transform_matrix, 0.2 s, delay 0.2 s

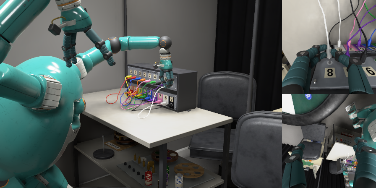R 280 -402 392, 25 25 -94, -83 55 -7, 126, tips 0 -75 146, 12 74 147, -12 74 147. L 559 405 156, 4 3 -100, -53 85 1, 7, tips 0 12 144, 12 -13 146, -12 -12 146. Base. Camera 422 -1218 490, 0 97 -23, 100 0 0
right matrix: -0.502 -0.829 0.245 0.280 -0.795 0.555 0.245 -0.402 -0.340 -0.072 -0.938 0.392; gripper: 0.126; thumb: 0.000 -0.075 0.146; index: 0.012 0.074 0.147; middle: -0.012 0.074 0.147
left matrix: -0.850 -0.525 0.041 0.559 -0.524 0.851 0.035 0.405 -0.053 0.008 -0.999 0.156; gripper: 0.007; thumb: 0.000 0.012 0.144; index: 0.012 -0.013 0.146; middle: -0.012 -0.012 0.146
base: 0.000 0.000 0.000

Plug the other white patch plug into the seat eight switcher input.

left matrix: -0.850 -0.525 0.042 0.572 -0.524 0.851 0.035 0.415 -0.054 0.007 -0.998 0.156; gripper: 0.000; thumb: 0.000 -0.008 0.134; index: 0.012 0.004 0.138; middle: -0.012 0.005 0.139
